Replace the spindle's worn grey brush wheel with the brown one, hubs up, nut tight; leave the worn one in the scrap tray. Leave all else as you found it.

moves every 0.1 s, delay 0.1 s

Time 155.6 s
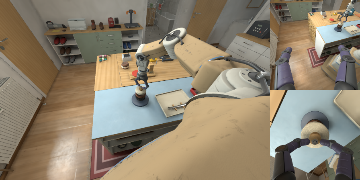C547 R517644389500600500587500451024t500479630i500520631e549547360 L365562212514551585599491489126t500575646i500426647e410534134 E458548

R500504504499444499500
R499504504499445499500e501493500
R499504504499447500500e503493501 Le501495500
R500503503499467500500
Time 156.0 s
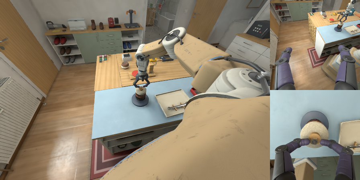C547 R517643389501600500593499537024t500479630i500520631e549546360 L365561212514551585599491489126t500575646i500426647e410534134 E458548

R499502504
hold
hold
R499504504500500500500
hold
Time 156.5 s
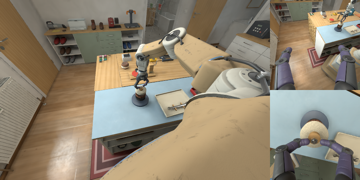C547 R517644390501600500588499548024t500479630i500520631e549546360 L365562212514551585599491489126t500575646i500426647e410534134 E458548

Rt500506500i500495500
R499503503
Rt500505500i500495500
Rt500498500i500495500
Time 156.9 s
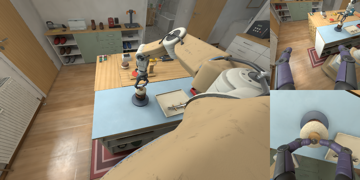C547 R517644389500600501588499548015t500484631i500516631e549546360 L365562212514551585599491489126t500575646i500426647e410534134 E458548

Ri500495500
Ri500495500
Rt500502499i500497498
Rt500505497i500495496
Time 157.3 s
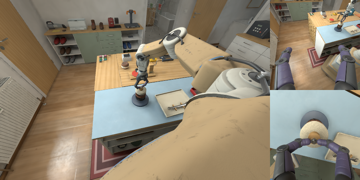C547 R517644389500600501588499548014t500481630i500512631e549546360 L365562212513551585599491489126t500575646i500426647e410534134 E458548

Rt500507497i500492495 L502502504
Rt500505498i500494496
R498504504499512500500t500503499i500495497
R499504504499534500500
R499505504500550500500
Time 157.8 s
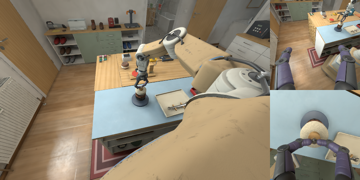C547 R517644389500600500593500538011t500484629i500512630e549547360 L365562212514551585599491489126t500575646i500426647e410534134 E458548

R499505504500557500500
R498505504500557500500t500504499i500493497
R498505505499557500500
R499505505499557500500t500505498i500491496
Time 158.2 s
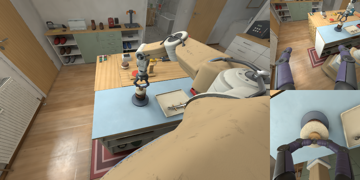C547 R517644389500600500587500451011t500485629i500513630e551551360 L365562212513551585599491489126t500575646i500426647e410534135 E458548

R499505505500556499500
R499505505500556499500
R499505506499556500500
R499505506499557500500
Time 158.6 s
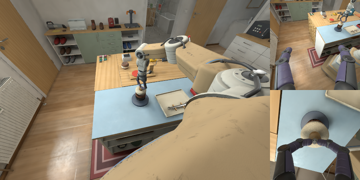C547 R517644389501600501535500406011t500485629i500513630e551554360 L365562212514551585599491489126t500575646i500426647e410534135 E458548

R499505506500556500500
R499505506500556500500
R500505506500557500500e505501501
R500505506499557500500e505501500
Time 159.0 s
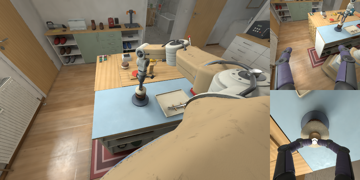C547 R517644390500600501448501415011t500485629i500513630e552556359 L365562212513551585599491489126t500575646i500426647e410534135 E458548

R500505506499556500500e504499501
R500505506499557499500e503498500
R500505506500557499500e503497501
R500505506500557500500e504498502
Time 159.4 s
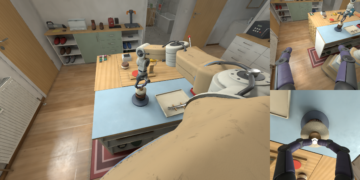C547 R517644390500600501402501478011t500485629i500513630e551557359 L365562212513551585599491490126t500575646i500426647e411534135 E458548

R500505505500557500500e506497501
R500505505499557500500e504498501
R500505505499556500500e504497501
R500505505499556500500e504498501
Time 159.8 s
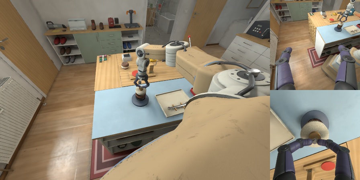C547 R516644390500600500412500548011t500485629i500513630e551557359 L365562212513551585599491490126t500575646i500426647e411534134 E458548

R500505505500556500500e506497501
R500505505500555500500e506498501
R500505505499556500500e505501500
R500505504499545500500e505502500
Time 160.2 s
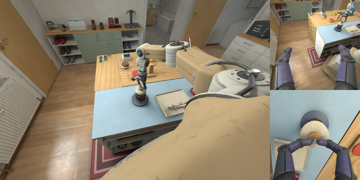C547 R517644390500600501472499596011t500485629i500513630e552557359 L365562212513551585599491489126t500575646i500426647e411534134 E458548

R500505504499523499500
hold
hold
R499504504499500500500
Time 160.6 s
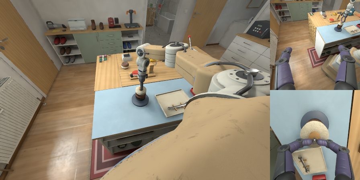C547 R517644390500600500503500600011t500485629i500513630e551558359 L365562212514551585599491489126t500575646i500426647e411534134 E458548

hold
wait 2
Rt500504499
R500505504500500500500t500502499i500496498
Rt500499500i500501500
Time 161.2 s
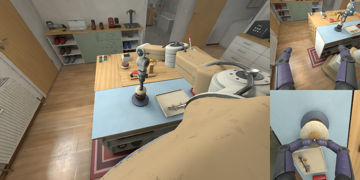C547 R517644389500600500503500600011t500485629i500513630e552558359 L365562212514551585599491489126t500575646i500426647e411534134 E458548

R500506504499496500500t500497500i500503500
R499506504499477499500t500495500i500505500
R498505505499457499500t500494500i500507500
R497503505499445500500t500497500
